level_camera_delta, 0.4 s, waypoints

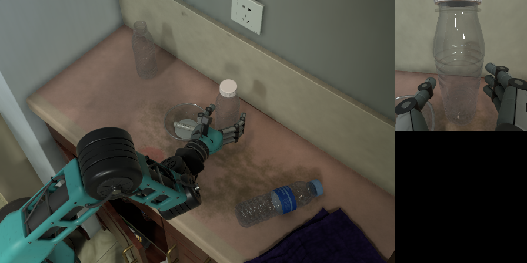R 50 987 713, 54 12 83, 84 -6 -54, 72, tips 0 -45 122, 19 42 124, 0 42 124, -19 41 123. Camera 2071, -2 83 56, 100 2 0

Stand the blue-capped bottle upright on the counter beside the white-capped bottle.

R489470442458505527505t500499500i500503500m500503500r500504500
